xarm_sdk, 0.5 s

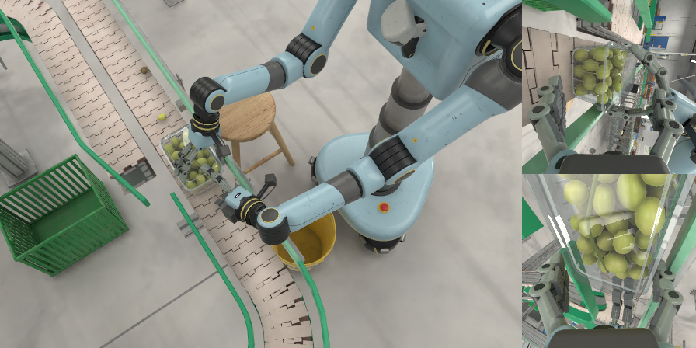R 668 -89 970, 41 24 -88, -91 2 -41, 101. L 663 -36 985, 22 -90 -37, 3 -37 93, 104. Camera 760 459 2064, -18 -37 -91, -83 55 -6
right.set_servo_cartesian([667.5, -89.2, 969.7, -155.0, 13.1, -85.5])
right.set_gripper_position(826)
left.set_servo_cartesian([662.9, -35.7, 985.0, 111.5, -3.3, 12.6])
left.set_gripper_position(850)

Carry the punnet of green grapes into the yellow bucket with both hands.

right.set_servo_cartesian([666.7, -101.8, 988.7, -154.1, 22.1, -85.2])
right.set_gripper_position(716)
left.set_servo_cartesian([662.4, -35.6, 985.2, 111.5, -3.3, 12.6])
